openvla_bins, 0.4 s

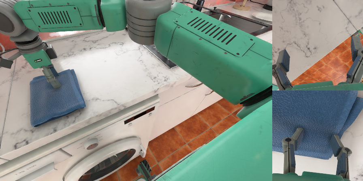R -310 -43 460, 0 65 76, -49 -66 57, 59. L -511 20 237, 0 66 76, 99 9 -7, 116. Base. Camera 1259, 1 -65 -76

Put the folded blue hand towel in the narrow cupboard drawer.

128 131 132 128 128 128 130 128 128 128 128 128 128 254 128 128 128
